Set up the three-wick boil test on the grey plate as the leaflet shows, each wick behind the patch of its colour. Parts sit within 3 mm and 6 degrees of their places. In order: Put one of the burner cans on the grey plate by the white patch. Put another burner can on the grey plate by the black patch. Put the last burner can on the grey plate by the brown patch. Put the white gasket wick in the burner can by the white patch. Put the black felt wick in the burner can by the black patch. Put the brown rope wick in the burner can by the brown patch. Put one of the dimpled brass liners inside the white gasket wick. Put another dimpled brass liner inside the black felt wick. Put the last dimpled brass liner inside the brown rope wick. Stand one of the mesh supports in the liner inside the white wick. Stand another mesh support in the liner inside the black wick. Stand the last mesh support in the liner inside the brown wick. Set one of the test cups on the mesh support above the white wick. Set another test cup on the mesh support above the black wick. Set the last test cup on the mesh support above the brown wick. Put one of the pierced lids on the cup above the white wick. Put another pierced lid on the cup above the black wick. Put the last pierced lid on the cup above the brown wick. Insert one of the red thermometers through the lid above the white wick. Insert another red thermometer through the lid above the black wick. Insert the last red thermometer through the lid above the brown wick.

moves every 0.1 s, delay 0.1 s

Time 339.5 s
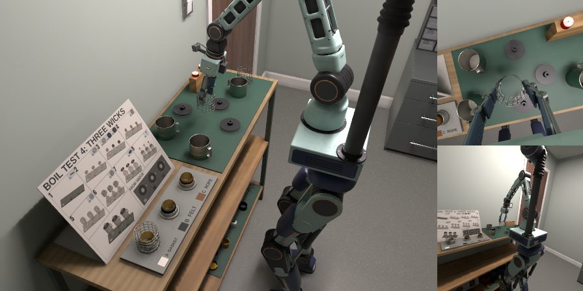C542 R487711553481598507532499595068e556580522

R484500437499484500500
R484499436499484500500
R484499435500484500500
R484500435500484500500
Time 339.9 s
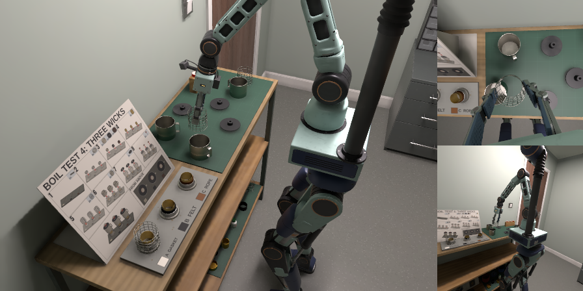C542 R480711525480598502508499600068e554580515

R484500436499484500500
R484500437499484500500
R484499436499484500500
R484500435499484501500
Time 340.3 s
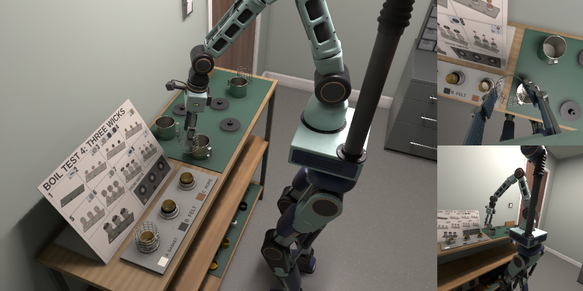C542 R473711497481598498484499599068e547582509

R484500436499485501500
R484500436499487500500
R484501437499490500500
R486505441499493501500
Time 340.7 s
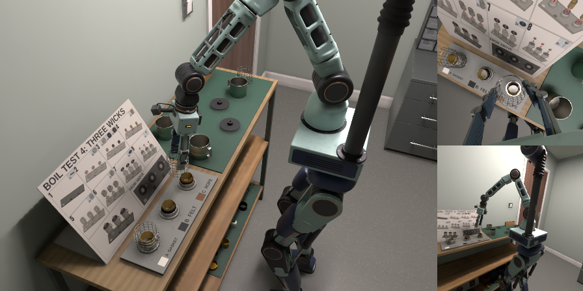C542 R465711465482598493462500593068e538588500

R487511447500495501500
R490519461
R495528480
R498529494
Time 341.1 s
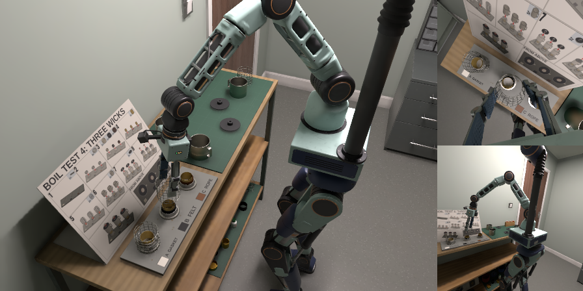C542 R461717448483598493458499591068e530595491

R500523500
R500513501
hold
hold
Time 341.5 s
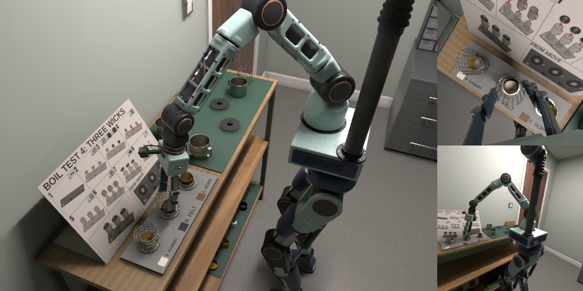C542 R460726447482598492458500591068e527598489

hold
R500502501
R501504500
R501505500
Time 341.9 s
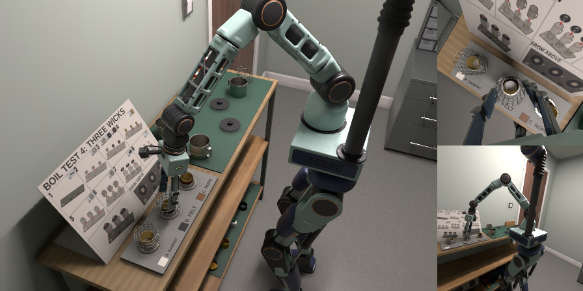C542 R460727448482598492458500591068e527599489

R501505500
R500506500
R500506500
R500505500
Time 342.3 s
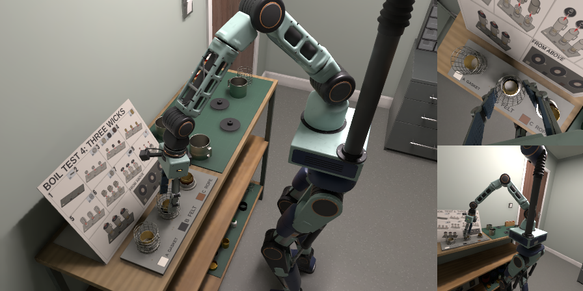C542 R461729447482598492458500591068e526600488

R500505500
R500505500
hold
R500500500
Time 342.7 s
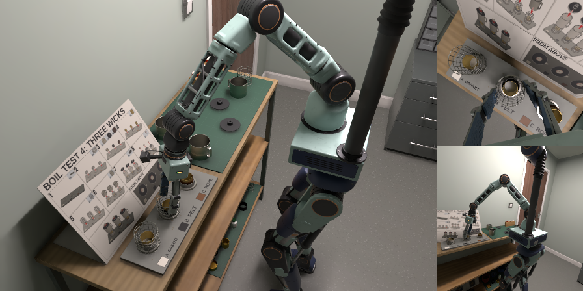C542 R461730448482598492458500591068e525600488

hold
hold
hold
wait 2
R500500500500500500512
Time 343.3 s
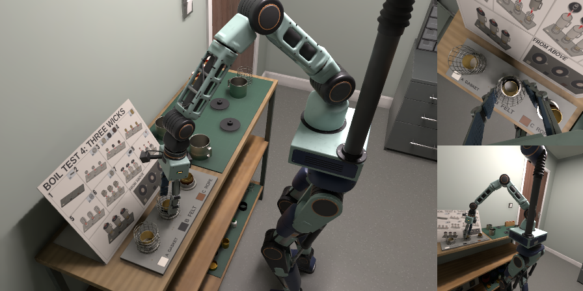C542 R461730448482598492458500591068e525600488

hold
hold
hold
R500497500
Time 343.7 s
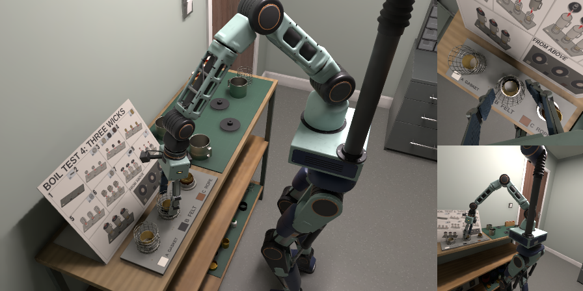C542 R461730448482598492458500591081e525600488

R500489500
R501480502
R502471508
R503469520500501500503
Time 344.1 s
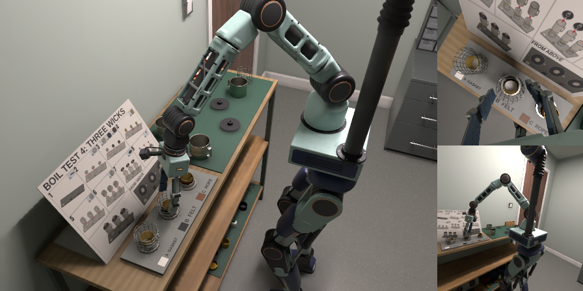C542 R461724448482598492458500591081e529596491

R507476539500503500500
R510486555500505499504
R512493565500509499500
R513498567500512500500
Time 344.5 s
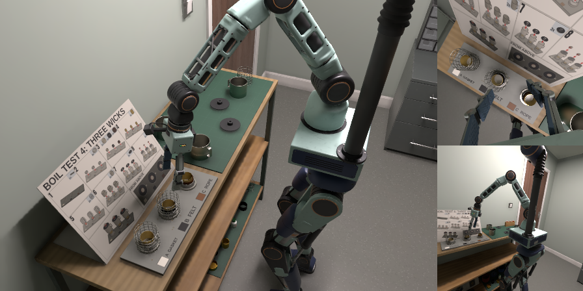C542 R464715467481598493464500593087e538588502

R515499567500515500500
R516499569500518499500
R517499569500519499500
R518500567501519500500
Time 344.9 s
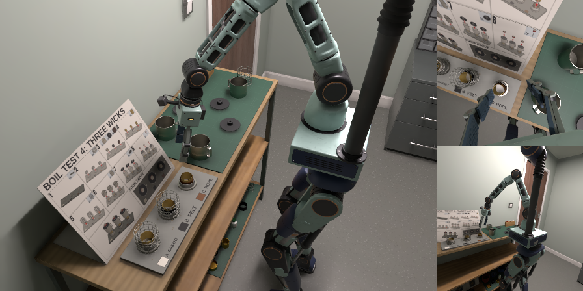C542 R471714497480598497487501599087e546583511

R519499566501519500500
R520499565501519499500
R520499567501519499500
R521500565501519499500
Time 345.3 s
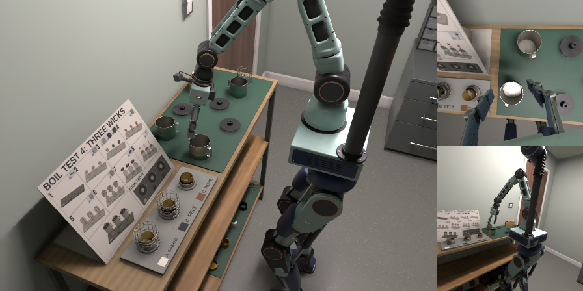C542 R481714529480598503519500598087e553581517

R523499566501519500500
R524499565501519500500
R525499566500520500500
R525500564500519499500
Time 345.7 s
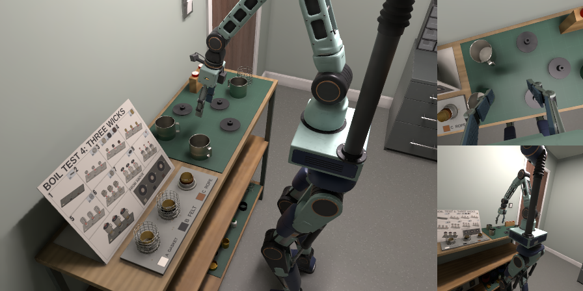C542 R490714554482598508543501590087e556580524

R527499564501519499500
R528499563501519500500
R528499563501519500500
R529500563501519500500
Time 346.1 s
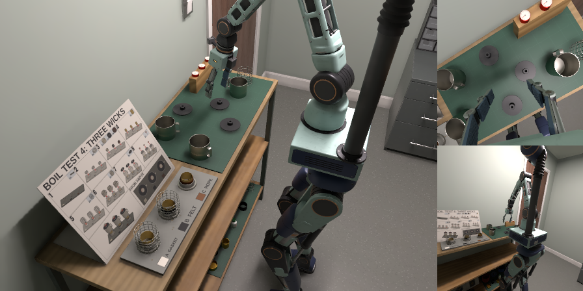C542 R503713586486598513570501572087e557582533

R530499562501519500500
R532499562501518500500
R532500561501516500500
R532501560500514499500
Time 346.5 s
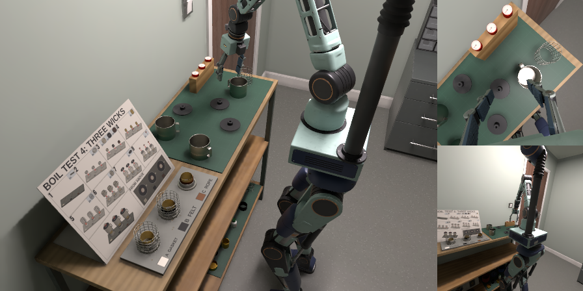C542 R515713609489598516585501553087e557587544

R532502558500511500500
R531507554501508500500
R525515541
R516521526501502500500
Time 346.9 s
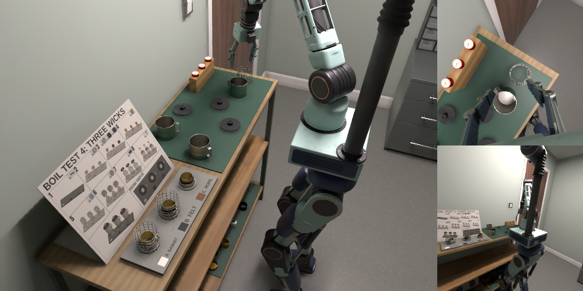C542 R530716635492598517592500539087e558594557

R507520513
R501515504
R499508499
hold
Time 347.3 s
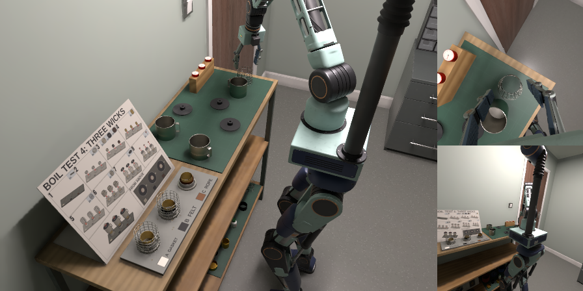C542 R532723639492598518592500538087e558598562

R500500499
hold
R500503500
R499511500
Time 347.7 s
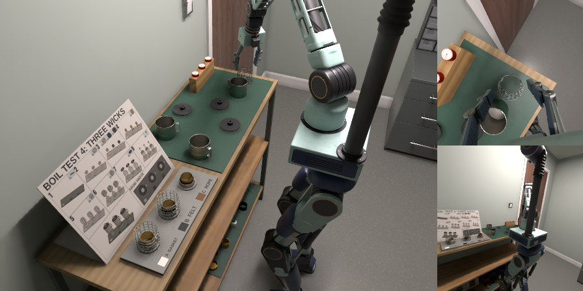C542 R532723638492598518592500539087e557598562

R499518499
R500520499
R500516500
R500510500
